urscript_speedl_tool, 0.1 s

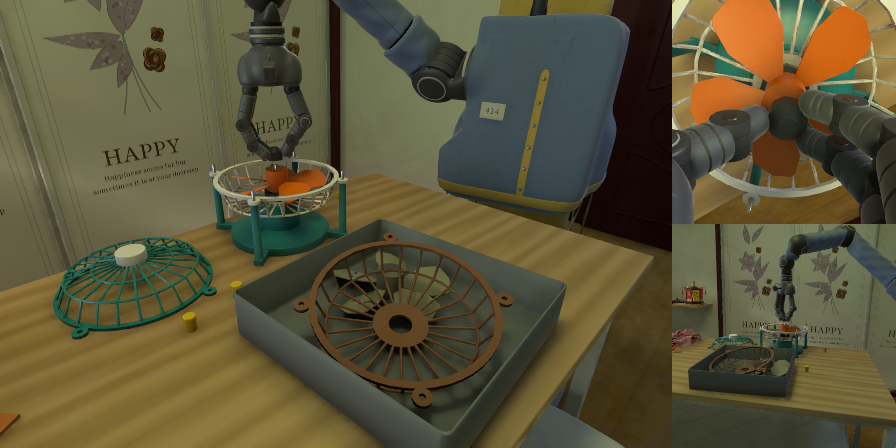R -115 204 776, 0 100 0, -100 0 -7, 19, tips 0 -21 176, 15 20 178, -15 20 178. Base. Camera 384, 0 43 90, 100 1 0

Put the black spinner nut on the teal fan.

speedl(in_tool([0.004, -0.003, 0.035, -0.10, -0.12, -0.02]), a=5)
rq_move(249)
set_thumb([0.000, 0.000, 0.000])
set_index([0.000, 0.000, 0.000])
set_middle([0.000, 0.000, 0.000])
set_base([0.000, 0.000, 0.00])
